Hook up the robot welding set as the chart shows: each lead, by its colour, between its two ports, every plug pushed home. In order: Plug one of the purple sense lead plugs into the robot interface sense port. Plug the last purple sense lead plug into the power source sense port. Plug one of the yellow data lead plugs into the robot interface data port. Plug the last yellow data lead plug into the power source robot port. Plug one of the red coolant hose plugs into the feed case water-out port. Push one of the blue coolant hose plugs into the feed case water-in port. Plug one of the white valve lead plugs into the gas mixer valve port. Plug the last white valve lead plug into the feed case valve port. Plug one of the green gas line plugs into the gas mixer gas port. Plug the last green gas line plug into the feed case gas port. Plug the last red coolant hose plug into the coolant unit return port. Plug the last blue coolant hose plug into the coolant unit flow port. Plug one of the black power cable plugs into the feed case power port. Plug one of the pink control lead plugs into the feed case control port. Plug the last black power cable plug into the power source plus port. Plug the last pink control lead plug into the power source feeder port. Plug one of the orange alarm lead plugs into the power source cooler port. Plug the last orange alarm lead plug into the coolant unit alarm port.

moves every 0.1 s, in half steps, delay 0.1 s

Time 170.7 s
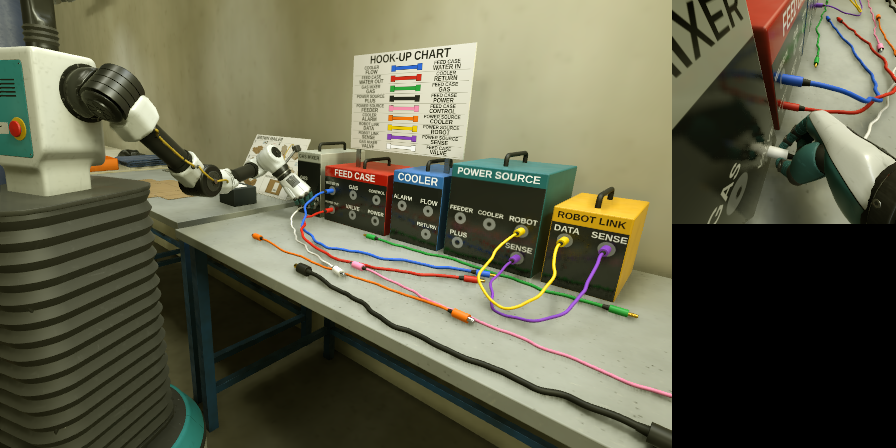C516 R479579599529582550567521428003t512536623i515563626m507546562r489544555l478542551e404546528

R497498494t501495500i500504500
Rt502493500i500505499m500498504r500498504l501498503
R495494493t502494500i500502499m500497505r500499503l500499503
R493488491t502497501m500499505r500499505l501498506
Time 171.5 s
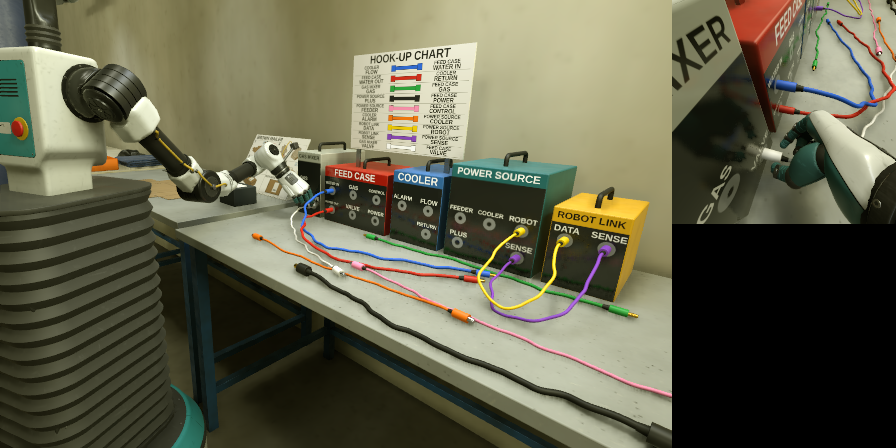C516 R477575596528581551569520430013t515527624i515567625m506543571r490540562l478539557e403550525

R482442478491470505500m500500502r500500502
R482442480489464507500r500501502l500500501
R480442482487460507500
R480444482487460507500m500501501
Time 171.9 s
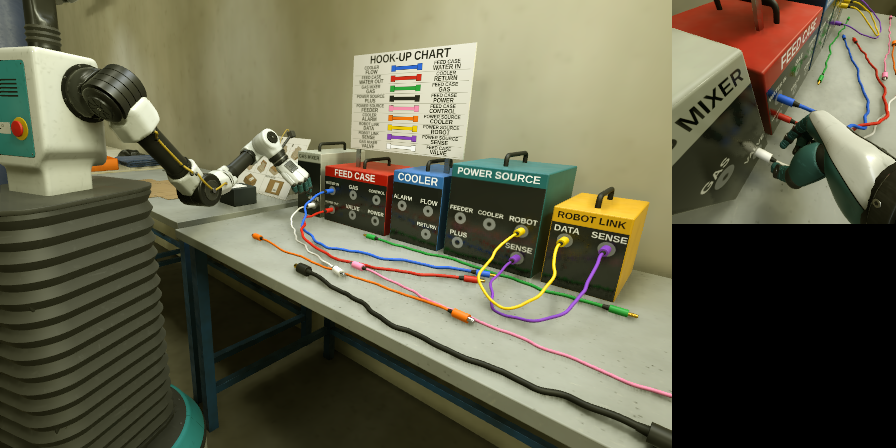C516 R474565592515585550581519444012t515527625i515567625m506543574r490540566l479539559e404552522

R480444482487460505500
R480444484487462505500
R480448485487464507500
R485458488491472505500
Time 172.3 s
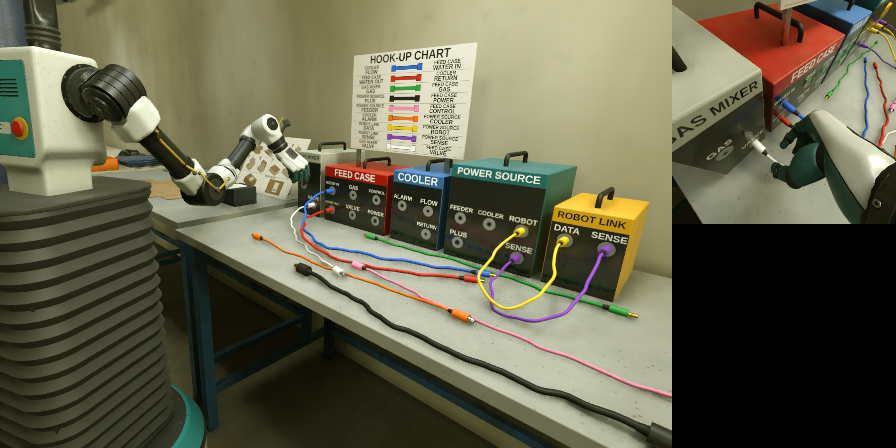C516 R470555589499590545592518465013t515527625i515567625m506544574r490541566l478539560e407552521

R489470491494480503500
R493482493
R496490498
R498496498500500500500
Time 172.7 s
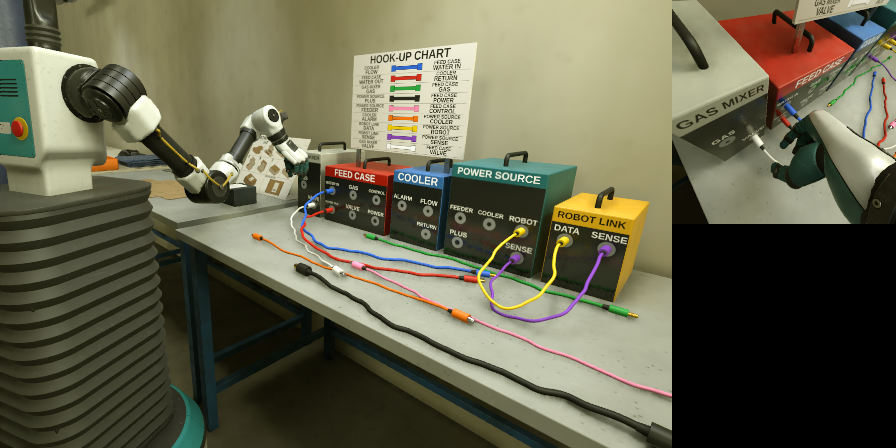C516 R468551587492591540595519476013t515527625i515567625m506544574r490541566l478539560e410550521

hold
hold
R498496496500498500500
R499496492498496498500
R502494486494492497500
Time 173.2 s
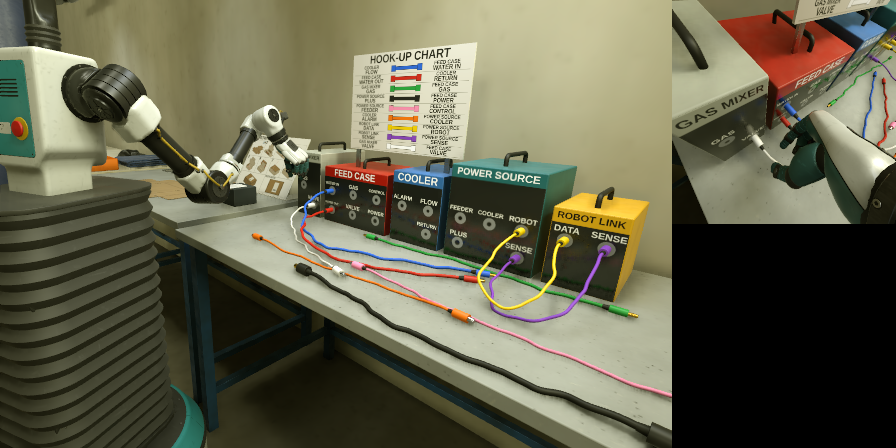C516 R468551587492591540595519477013t515527625i515567625m506544574r490541566l478539560e410550521

R502494482492492497500
R502492482494492497500
R499494488496494498500
R499494492
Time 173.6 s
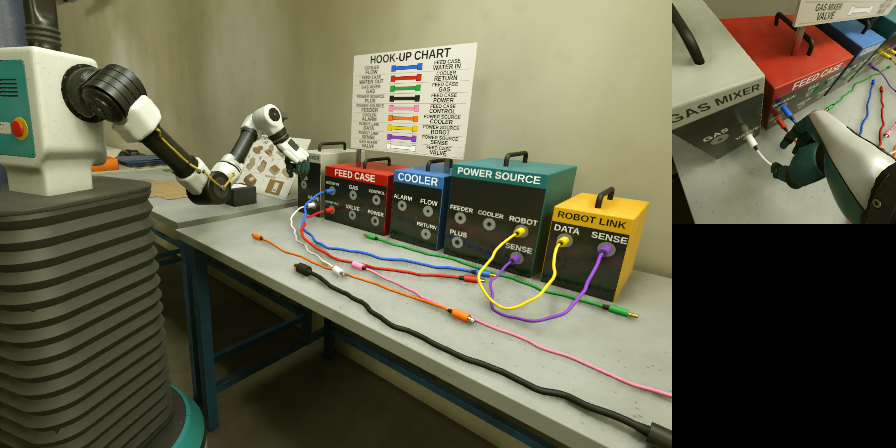C516 R469550584491593536597517481013t515527625i515567625m506544574r490541566l478539560e412550519

hold
hold
hold
B499498499
B494493494
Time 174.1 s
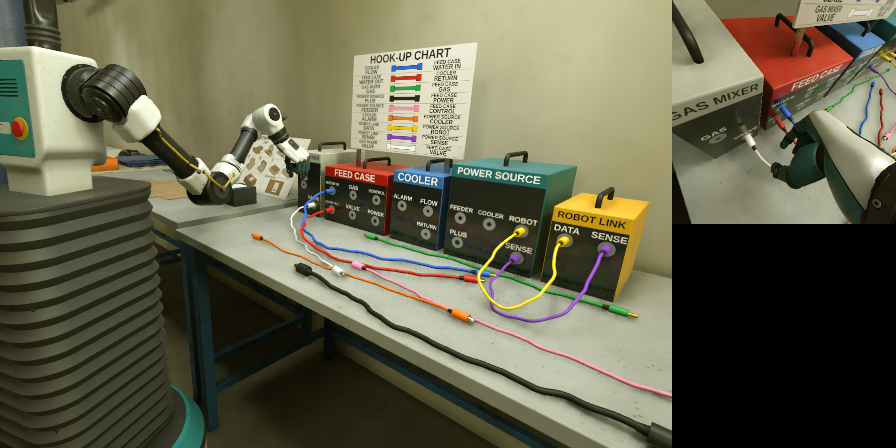C516 R469550583491593535597516482013t515527625i515567625m506544574r490541566l478539560e412551519

B488486487
B481479480
R501496492 B476473474
B472468470
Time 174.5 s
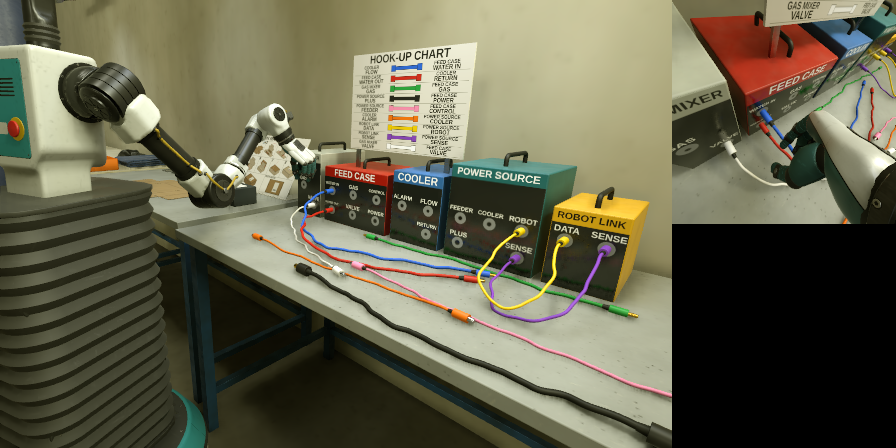C516 R477550570493593536596516477013t515527625i515567625m506544574r490541566l478539560e417551510

B470465468
B469465468
B470467469
B474471472
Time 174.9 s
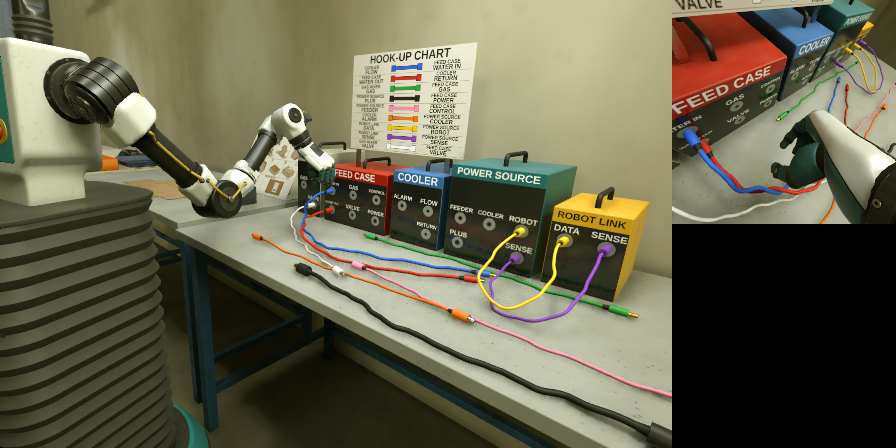C516 R493550540496593536594516469013t515527625i515567625m506544574r490541566l478539560e427551486

B478475476
B483481482
B490488490
hold
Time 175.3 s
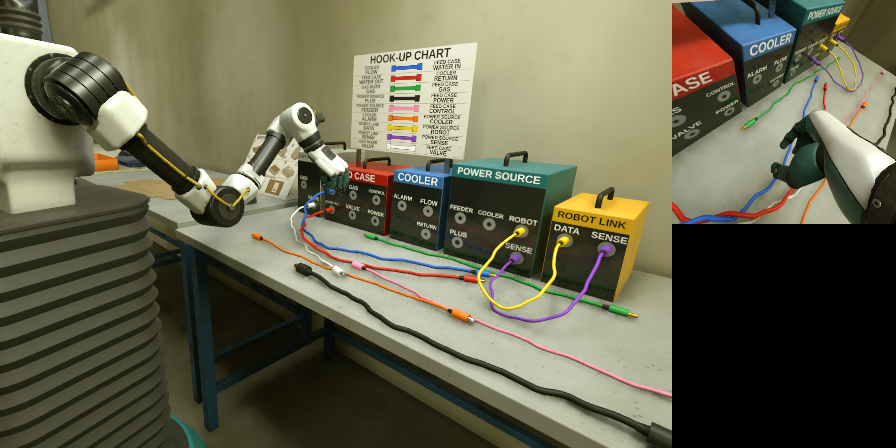C516 R502550518498593537592516463013t515527625i515567625m506544574r490541566l478539560e433551468

hold
hold
hold
hold
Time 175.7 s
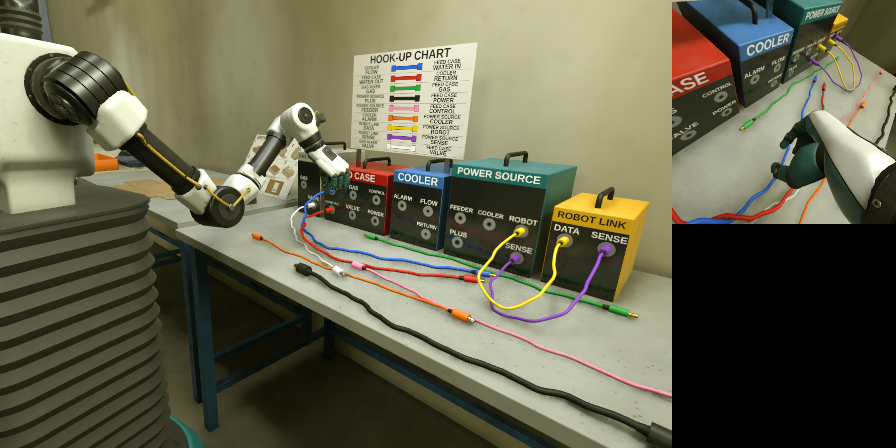C516 R502550519498593536592516463013t515527625i515567625m506544574r490541566l478539560e433551466

hold
hold
hold
hold
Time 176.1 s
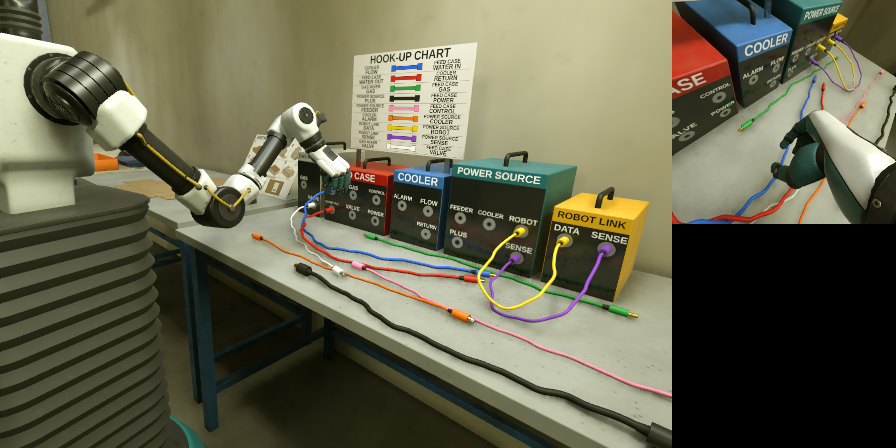C516 R502550518498593537591516463013t515527625i515567625m506544574r490541566l478539560e434551466

hold
hold
R499496490496496500500
R498496480492490497500
R500496462487482494500
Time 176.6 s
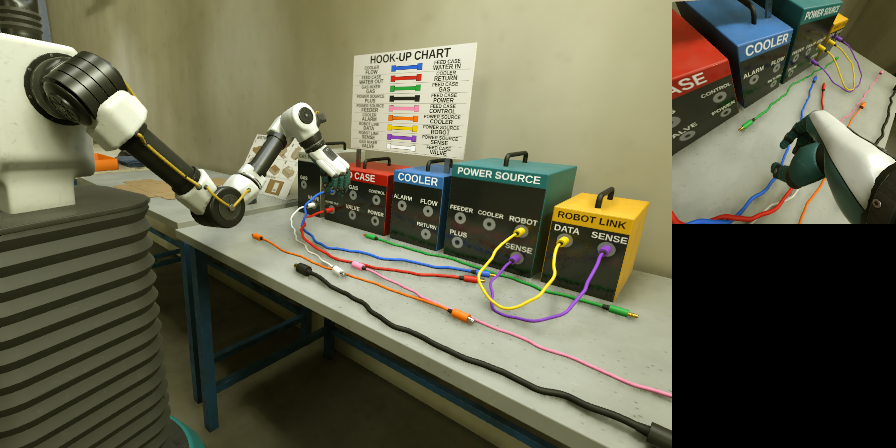C516 R502550518498593536592516463013t515527625i515567625m506544574r490541566l478539560e434551466

R502498448481476494500
R503498438477472493500
R504500436475470493500
R504502434475468493500
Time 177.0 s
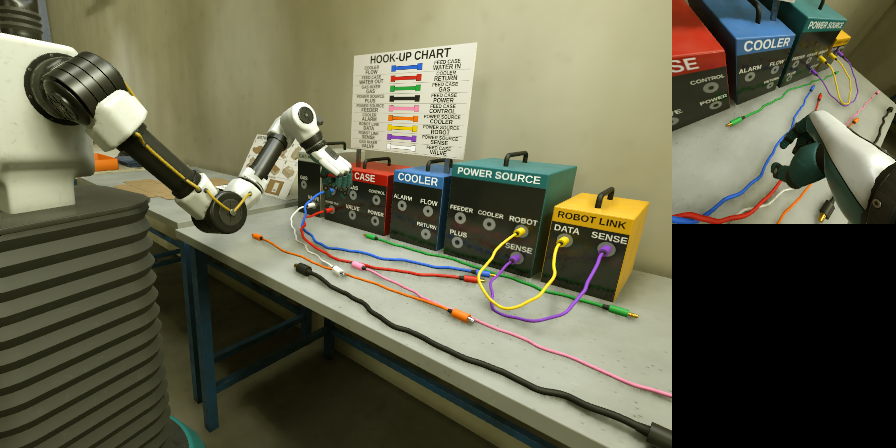C516 R503551508497597525597509476013t515527625i515567625m506544574r490541566l478539560e436553458

R502504434475468493500
R502506434475468493500
R502508436475468491500
R504510436475468491500
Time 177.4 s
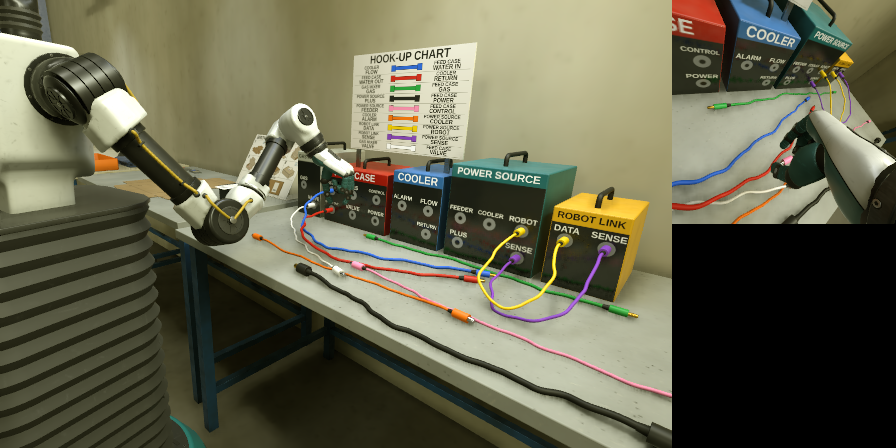C516 R504552495499600508600501496013t515527625i515567625m506544574r490541566l478539560e440555446

R502514436475468493500
R502518436475470493500
R501522438475470493500
R501526440475468493500
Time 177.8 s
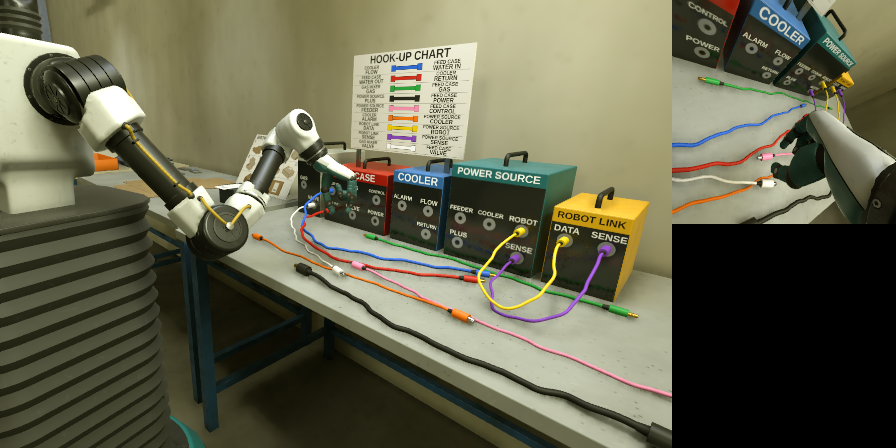C516 R505555482504599491598497517013t515527625i515567625m506544574r490541566l478539560e444555428

R501530444475468493500
R500538450475468491500
R499544456477470491500
R498550466477472493500
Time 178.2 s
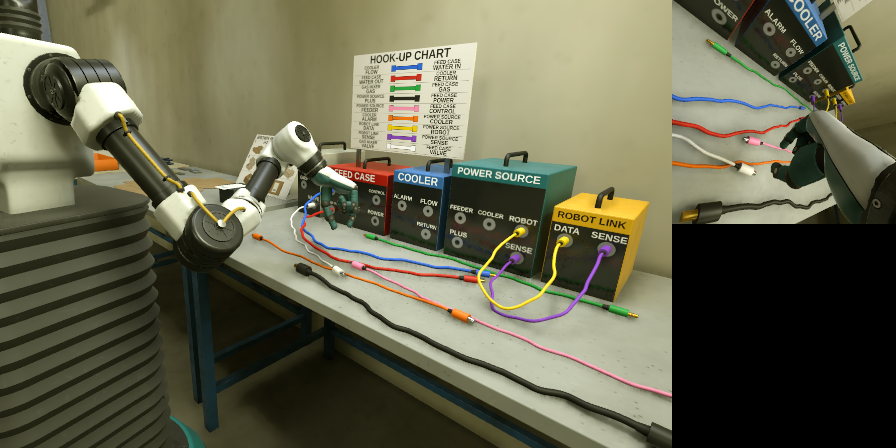C516 R507562470513596476592497538013t515527625i515567625m506544574r490541566l478539560e445550408

R499552474481476494500
R498544486486482496500
R499530492490488497500
R498514498
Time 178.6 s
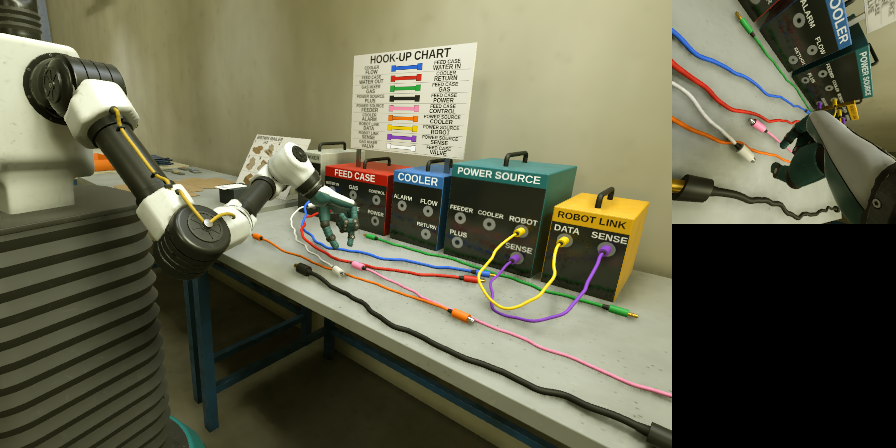C516 R507571464522591466585499553013t515527625i515567625m506544574r490541566l478539560e443549398

hold
hold
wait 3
R500496502
hold
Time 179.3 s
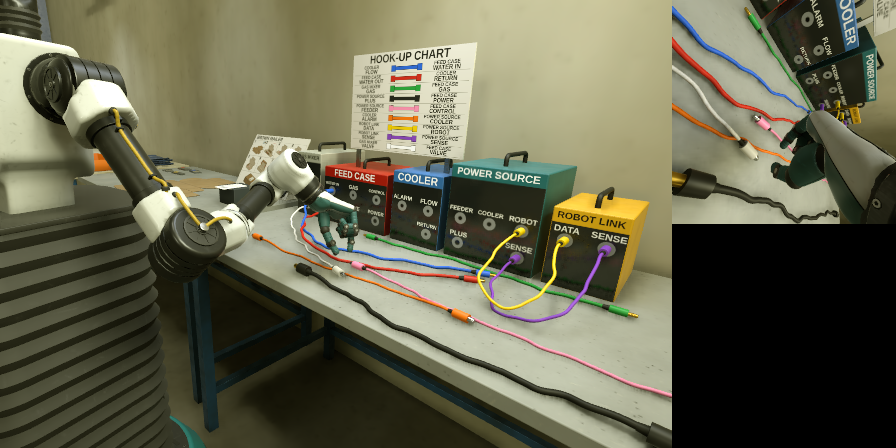C516 R507574463523591465583500555013t515527625i515567625m506544574r490541566l478539560e441550397

hold
R498498502
hold
hold
R498502504495502495500
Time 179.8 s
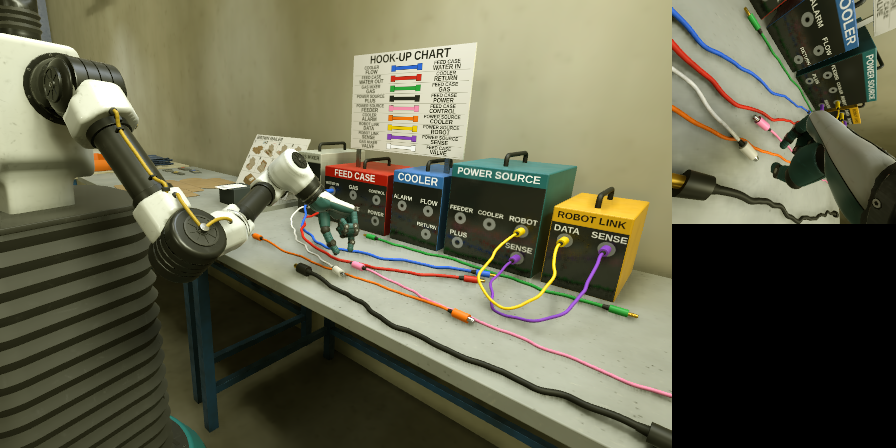C516 R507574464523591465583500555013t515527625i515567625m506544574r490541566l478539560e441550398

R495510509489504493500
R490522517479506487500
R487526523472510485500
R483532526466512482500
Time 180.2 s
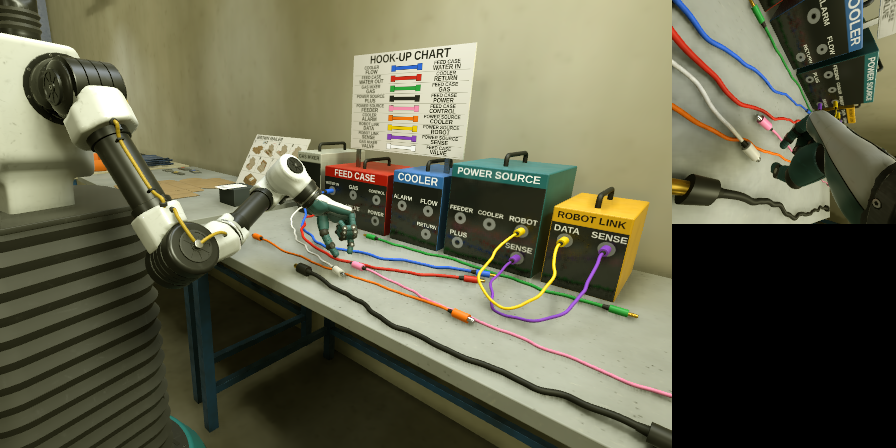C516 R507576465527586456585500553013t515527625i515567625m506544574r490541566l478539560e435558407

R485534526464510480500
R485536522468508482500
R490534515476506485500
R493532507487504490500
